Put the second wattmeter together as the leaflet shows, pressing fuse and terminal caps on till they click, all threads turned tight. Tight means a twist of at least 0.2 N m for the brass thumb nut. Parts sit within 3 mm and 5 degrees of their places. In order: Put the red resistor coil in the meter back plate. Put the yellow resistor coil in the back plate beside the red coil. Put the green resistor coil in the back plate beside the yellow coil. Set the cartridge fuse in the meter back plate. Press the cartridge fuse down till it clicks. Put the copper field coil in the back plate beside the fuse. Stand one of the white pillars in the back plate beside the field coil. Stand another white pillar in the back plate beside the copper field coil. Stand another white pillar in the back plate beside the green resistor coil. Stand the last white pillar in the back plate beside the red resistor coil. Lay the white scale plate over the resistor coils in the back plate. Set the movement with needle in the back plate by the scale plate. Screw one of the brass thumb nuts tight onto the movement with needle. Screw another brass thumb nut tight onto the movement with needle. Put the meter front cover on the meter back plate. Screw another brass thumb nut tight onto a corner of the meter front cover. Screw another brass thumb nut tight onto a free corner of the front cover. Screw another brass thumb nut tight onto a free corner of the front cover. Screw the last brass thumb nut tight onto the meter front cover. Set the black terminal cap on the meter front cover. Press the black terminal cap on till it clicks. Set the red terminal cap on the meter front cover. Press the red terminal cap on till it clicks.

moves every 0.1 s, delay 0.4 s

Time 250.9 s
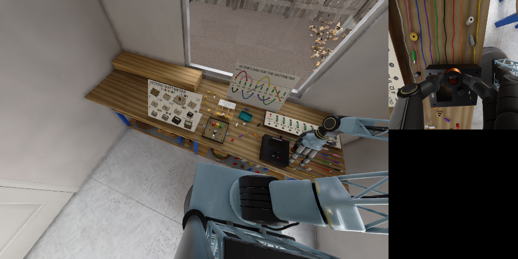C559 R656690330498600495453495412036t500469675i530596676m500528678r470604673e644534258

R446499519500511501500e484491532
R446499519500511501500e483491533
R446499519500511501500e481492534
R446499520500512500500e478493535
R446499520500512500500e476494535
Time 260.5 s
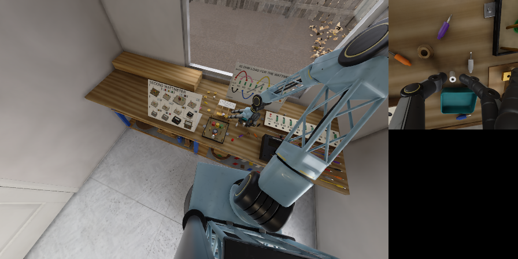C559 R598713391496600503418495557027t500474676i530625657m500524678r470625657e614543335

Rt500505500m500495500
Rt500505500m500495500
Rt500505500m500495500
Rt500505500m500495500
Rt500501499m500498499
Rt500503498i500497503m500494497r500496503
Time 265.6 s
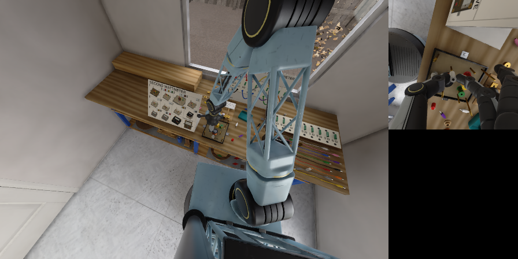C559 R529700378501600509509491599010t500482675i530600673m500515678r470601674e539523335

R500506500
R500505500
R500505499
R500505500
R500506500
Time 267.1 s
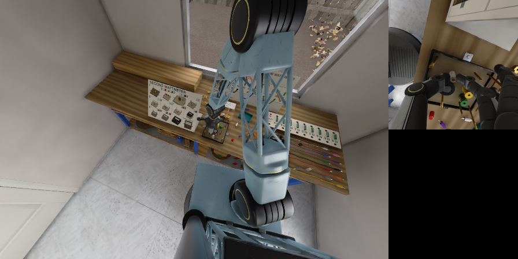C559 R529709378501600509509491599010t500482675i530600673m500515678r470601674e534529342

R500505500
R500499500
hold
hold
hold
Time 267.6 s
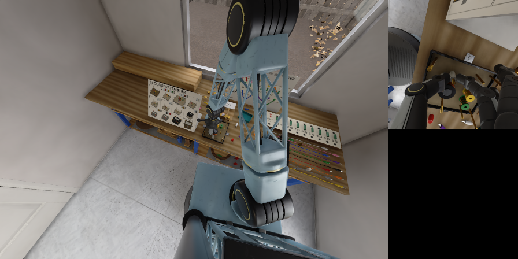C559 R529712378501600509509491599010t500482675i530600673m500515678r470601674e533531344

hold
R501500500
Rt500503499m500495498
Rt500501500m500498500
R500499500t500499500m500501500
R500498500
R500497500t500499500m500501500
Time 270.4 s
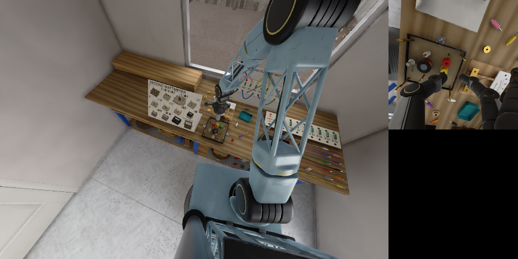C559 R544694401501600507517493598026t500474676i530624657m500524678r470624658e557527341

R497502557501505500500
R492503557501504500500
R487503556501504500500
R485505555500505500500
R486510550500504500500
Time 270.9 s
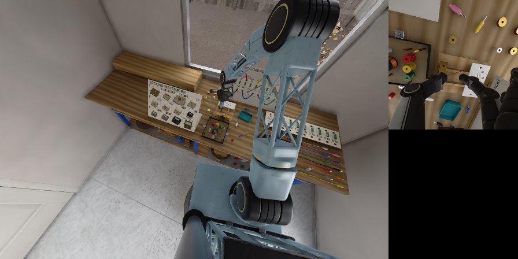C559 R552696430502600505525495597026t500474676i530624657m500524678r470623658e562540354

R488516543501503500500
R492519528501502500500
R496517514
R499510504
R500504501
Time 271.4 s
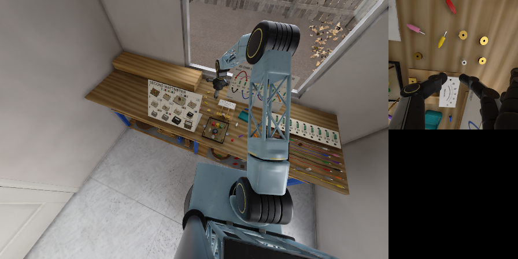C559 R545700459502600504533496594026t500474676i530624657m500524678r470623658e557560367

hold
hold
hold
R502507500
R503515500500501500500
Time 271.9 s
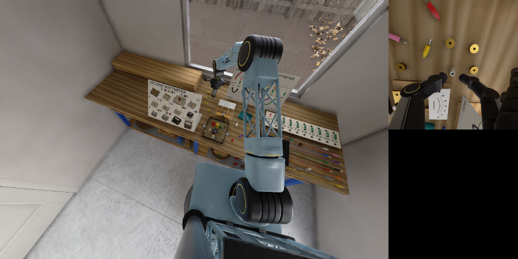C559 R544705463502600505534495594026t500474676i530624657m500524678r470623658e555565370

R503520500
R501518500
R500511499
R500504499
hold
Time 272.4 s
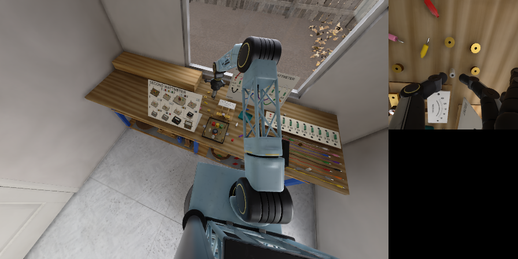C559 R545711463502600505535495594026t500474676i530624657m500524678r470623658e556568371

Rt500501500m500497500
Rt500505500m500494500
R500500500
Rm500494499
Rt500505500m500494499
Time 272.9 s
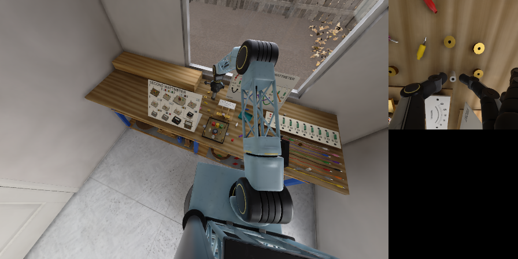C559 R545713463502600505535495594026t500474676i530624657m500523678r470623658e555570372

Rm500494500
Rt500505500
Rt500501499i500499501m500497498r500501499
Rt500504498i500493506m500493496r500497502
Rr500493505
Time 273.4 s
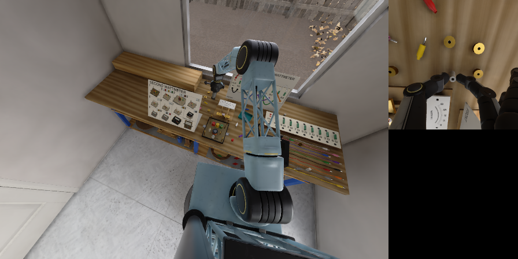C559 R545713463502600505535495594012t500480676i530624657m500515678r470623658e555570372

Rt500505498i500492506m500493497r500492506
Ri500492506m500493498r500496503
Ri500492506r500499500
Ri500492505r500501499
Ri500492505
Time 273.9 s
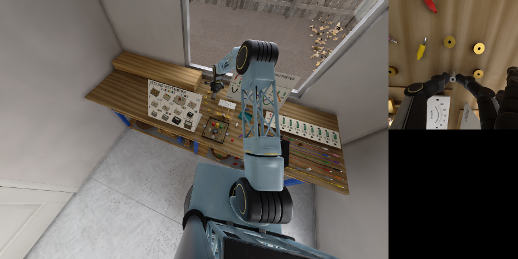C559 R545713463502600505535495594010t500481675i530618663m500514677r470613667e555570372

R500498500i500493504
R500489498i500493504
R500478493
R501470480501502500500
R502470465500504500500
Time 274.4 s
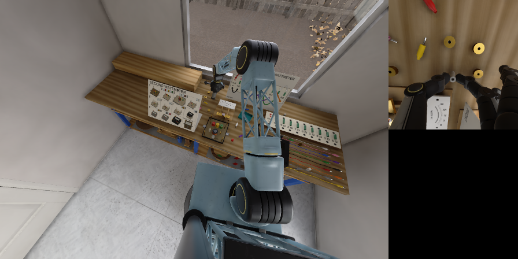C559 R545713463502600505535495594010t500481675i530606671m500514678r470606671e555570372

R503476452500505500500e503456474
R503484447499505500500
R503491444499505500500
R502494444499505500500
R502495443499505500500
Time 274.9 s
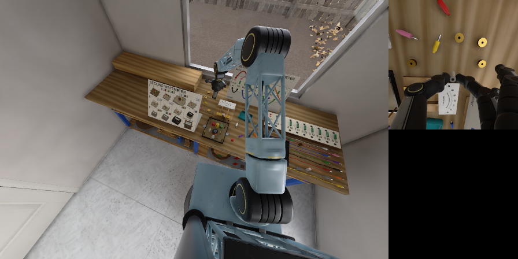C559 R546700450502600506539494592010t500481675i530601673m500514678r470606671e556553363

R503495443499505500500
R503495443499506500500
R502495444499506500500
R502495444499505500500
R503495444499505500500
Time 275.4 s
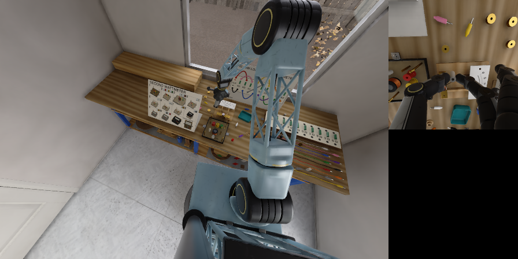C559 R547697418502600506548494588010t500481675i530601673m500514678r470606671e554535349

R503495444499505500500
R503495444499506500500
R502497446499505500500
R503499451499505500500
R502505465
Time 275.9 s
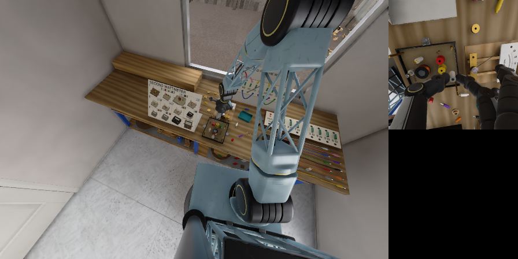C559 R548694392503600506556494583010t500481675i530601673m500514678r470606671e551522336

R501509480499502500500
R501509491
hold
hold
hold
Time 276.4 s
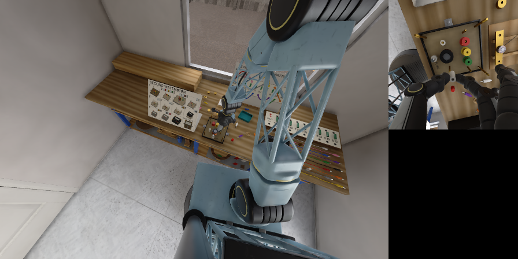C559 R548695371503600505561494579010t500481675i530601673m500514678r470606671e548517329

hold
R500501500
R500503500500500499500
R499504501
R499505501500500499500
R500505500
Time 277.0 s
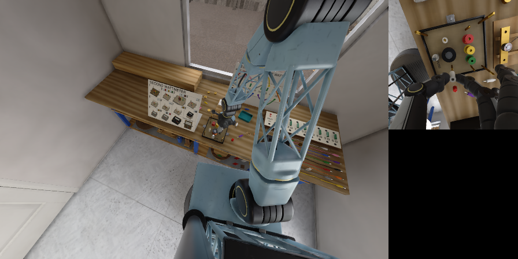C559 R548696370503600504562495579010t500481675i530601673m500514678r470606671e548518330

R500505500
R500505500
R500506500
R500506500
R500505500
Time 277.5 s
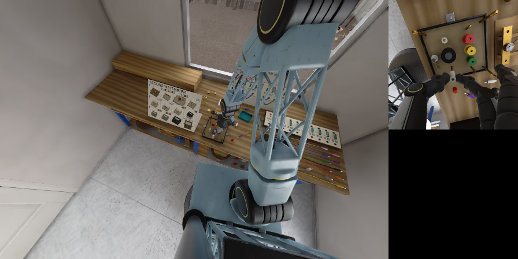C559 R548699370504600504562494579010t500481675i530601673m500514678r470606671e545520332

R500505500
R501506499
R500506499
R500505500
R500505500
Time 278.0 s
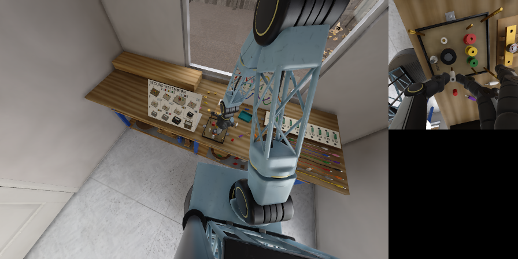C559 R548702370504600504562494579010t500481675i530601673m500514678r470606672e544522335

R500506500
R500506500
R500505500
R500505500
R500505500
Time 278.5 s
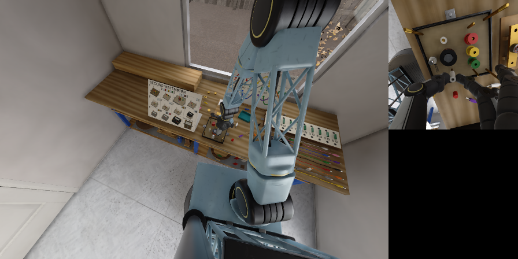C559 R548705370504600504562494579010t500481675i530601673m500514678r470606672e544524338

R500505500
R500506500
R500506499
R500506499
R501505500
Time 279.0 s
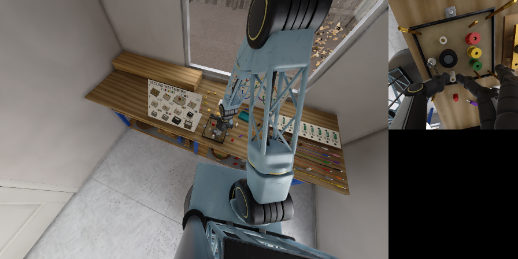C559 R548708370504600504562494579010t500481675i530601673m500514678r470606672e543526340

R500505500
R500505500
R500506500
hold
R500499500
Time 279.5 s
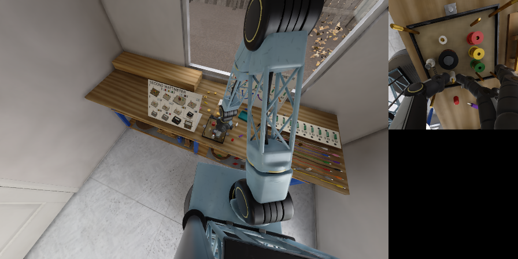C559 R548711370504600504562494579010t500481675i530601673m500514678r470606672e543529343

hold
hold
hold
hold
hold
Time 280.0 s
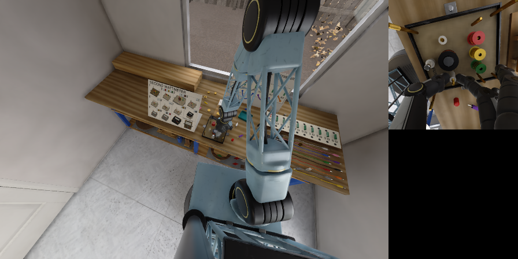C559 R548711370504600504562494579010t500481675i530601673m500514678r470606672e543529344

Rt500503499m500495498r500504498
R500499500t500501500m500498500r500501499
R500498500t500499500m500501500r500499500
R500497500r500498502
R501495500t500499500m500501500r500496503
R501491500t500499500
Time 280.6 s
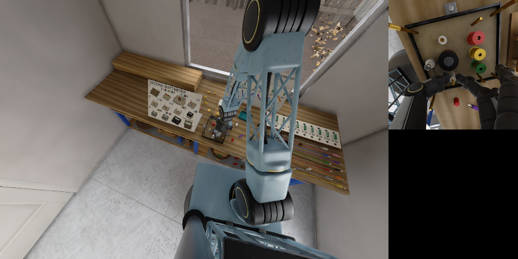C559 R548711370504600504562494579010t500481675i530601673m500515678r470607671e543529343

R500485500t500496500i500502499m500504500r500499501
R500482500r500503498
R500488499i500508496m500505500r500509494
R500495500i500514491
Ri500515489r500513490
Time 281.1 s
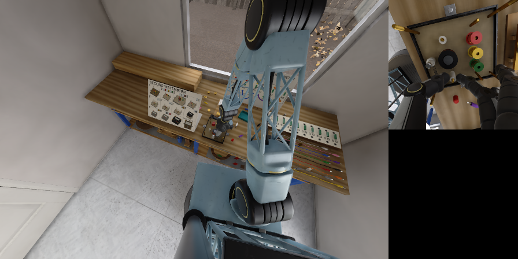C559 R548708370504600505562494579015t500479676i530601673m500517678r470604673e543526340

Ri500513490r500508494
R501499499t500498501i500510492m500502500r500505496
R503492500500501500500m500502500r500505496
R509484500500502500500t500498500i500504497m500502500r500505496
R523478501500505500500
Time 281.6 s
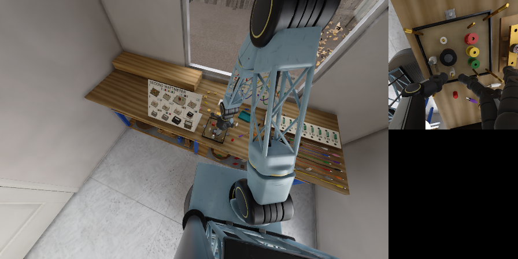C559 R548704370504600504562494579022t500476675i530618663m500522678r470614666e544524337

R539479502500509500500r500505496
R551484503500512500500r500505496
R555489503500513499500r500505495
R557492503500513499500r500505496
R557493502500513499500r500505496
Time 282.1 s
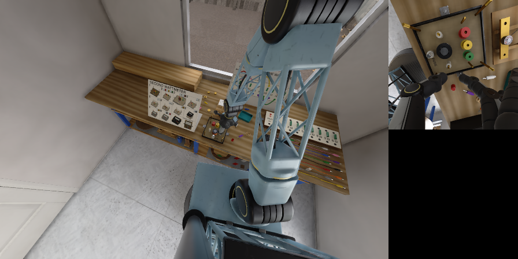C559 R560696370505600504569494572026t500474676i530625657m500524678r470620662e551518331

R557493503501514500500r500503497
R556493504501514499500r500503497
R556493505500513499500r500501499
R556493508500513499500
R557493510500514499500
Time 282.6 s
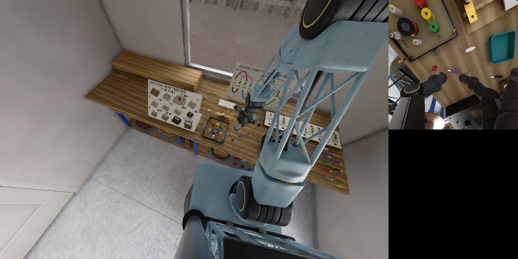C559 R589692371506600504584493553027t500474676i530625657m500524678r470623658e567517327

R555492512500514499500
R554492515500514499500e522508503
R554492518501514499500
R554493520501513499500
R552492522500513499500
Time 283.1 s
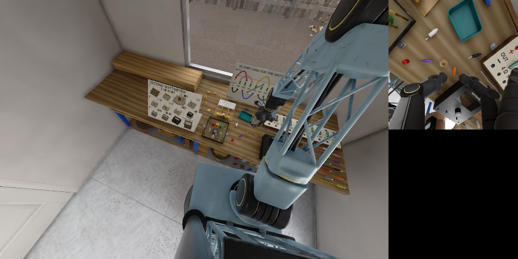C559 R615688375507600502594493534027t500474676i530625657m500524678r470625657e580519326

R550493525500513499500
R550493527501514498500
R549493528501514498500
R548493530500513499500
R547493531500513499500
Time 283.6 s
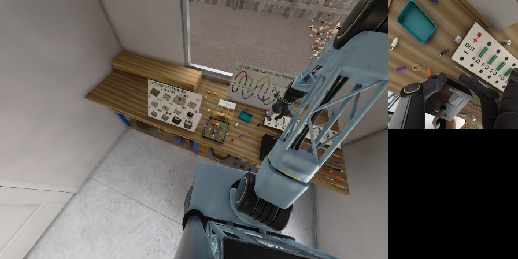C559 R646684387508600500599492507027t500474676i530625657m500524678r470625657e591525330

R548494531501513499500
R547498531501513499500
R547506530501513499500
R540521527500511499500
R531535521500509499500
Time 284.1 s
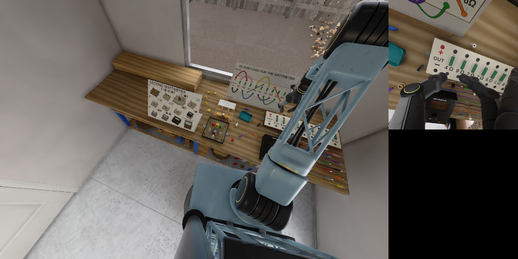C559 R668680401509600498598491485027t500474676i530625657m500524678r470625657e599538340

R519545512
R508548505501502499500
R501539500
R499527499
R499513499
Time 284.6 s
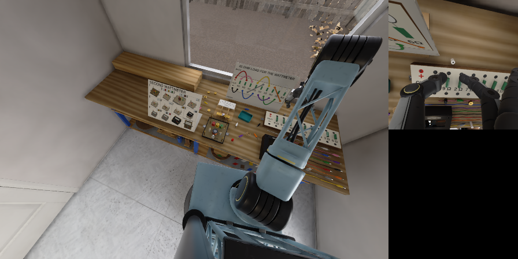C560 R687695413509600495594490468027t500474676i530625657m500524678r470625657e610560351

hold
hold
R500500500
hold
hold
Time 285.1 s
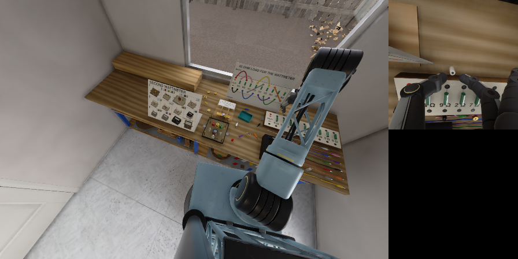C559 R687705413509599496594490468027t500474676i530625657m500524678r470625657e612567354

hold
R501508499
R503516499
R502520499
R501517500
R500510500
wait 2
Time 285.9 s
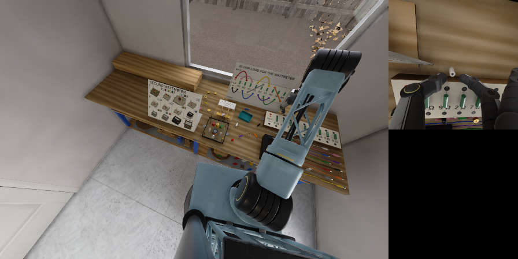C559 R688709412509599496594490468027t500474676i530625657m500524678r470625657e614570355

R500499500t500501500m500498500
Rt500505500m500494500
hold
Rm500494499
Rt500504500m500494499
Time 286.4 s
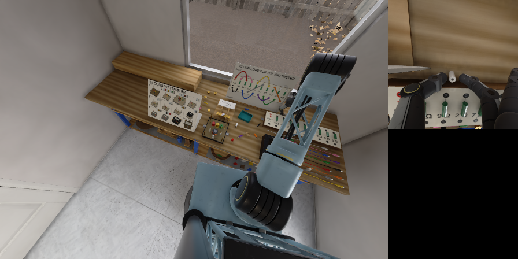C559 R688713413510599496594490468027t500474676i530625657m500524678r470625657e614572355

Rt500504500m500495500
Rt500504500m500496500
Rt500501500m500499500
Rt500503498i500497502m500494497r500496504
Ri500493506m500493496r500493506
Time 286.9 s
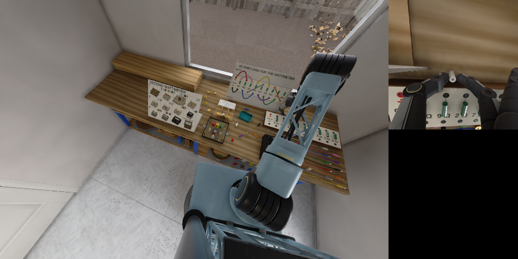C559 R688713413510599496594490468013t500479676i530625657m500516678r470625657e614572355

Rt500505498i500492506m500492497r500493506
Ri500492506r500492506
Ri500492506r500492506
Rt500505499i500492505r500492506
Ri500492505r500492505
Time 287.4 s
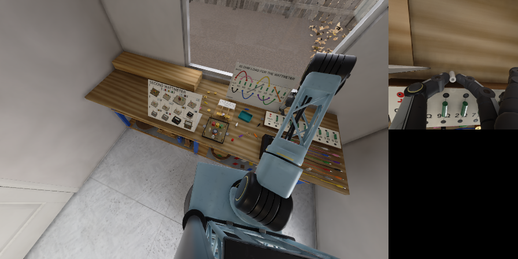C559 R688713413510599496594490468010t500480675i530620661m500514677r470620661e614572355

R500498500i500492505
R500491500i500492505r500496502e500492495
R500480500i500493504r500495503
R500466500
R498455499r500495502
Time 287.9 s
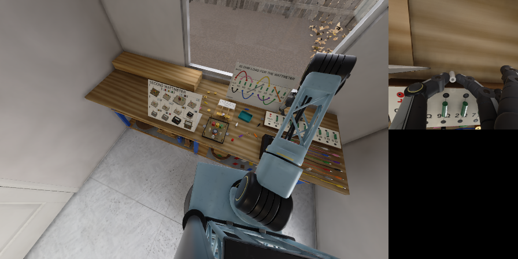C559 R688713413510599496594490468010t500481676i530608669m500514678r470608670e614572355

R494449495500497500500
R489449489500494500500
R478459479500490500500
R468472469499486500500
R462486463499483500500
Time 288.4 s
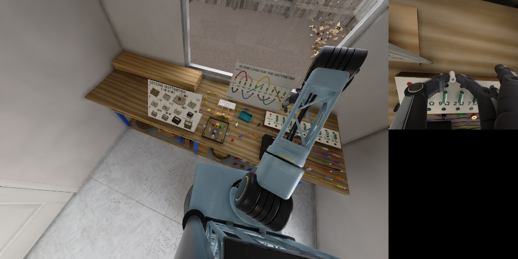C559 R688698412510599497594490468010t500481676i530600674m500514678r470601673e611560350

R461495461499481500500
R460501460500481501500
R459503461500481501500
R459503461499481501500
R458503463499481501500
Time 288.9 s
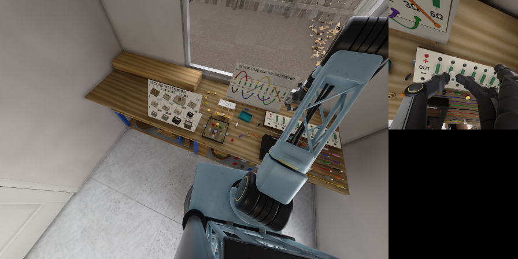C559 R674682399511599499599489490010t500481676i530600674m500514678r470600673e601537337

R457503467499481501500
R457504470499481500500
R455504476499481500500
R454504480500481501500
R453503485500481501500
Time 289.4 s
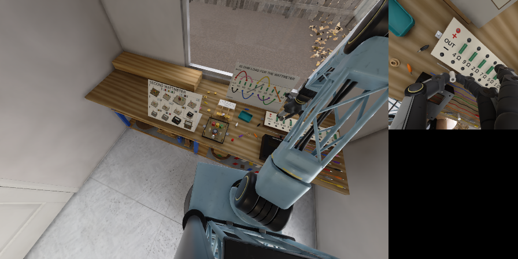C559 R652684379511599503596489525010t500481676i530600674m500514678r470600673e595523324

R453503488499481501500
R450503494499481501500
R450504498500481501500
R449504503500481500500
R448504506500481500500
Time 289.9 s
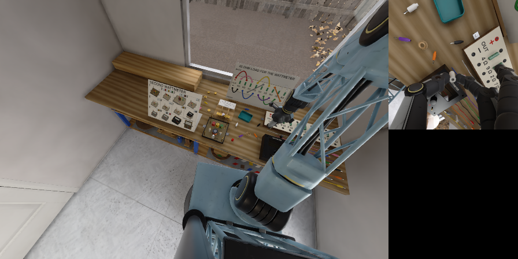C559 R628686369509599507582489557010t500481676i530600674m500514678r470600673e588516317

R446504511499481501500
R447503514499481501500e485501508
R447503516500481501500
R446504516500481501500
R446504517500481501500
